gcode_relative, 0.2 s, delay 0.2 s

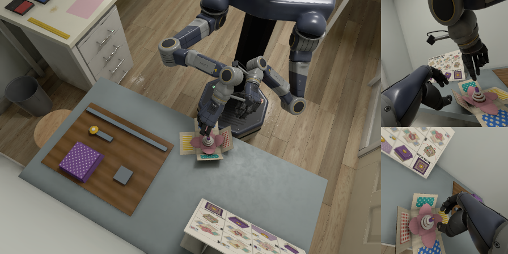R 594 -53 114, 10 -3 -99, 96 -28 11, 29, tips 15 25 124, 24 69 125, 6 69 125, -10 41 66, -21 40 59. L 486 38 118, 74 -19 -64, -66 -36 -66, 28, tips 15 -25 124, 24 -68 125, 6 -69 125, -10 -40 66, -21 -39 59. Base. Camera 1025 12 1020, -41 -14 -90, -34 94 1

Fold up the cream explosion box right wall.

T1 G91 G1 X-6.2 Y-7.9 Z3.3 A-0.2 B-3.4 C7.2 S28.5
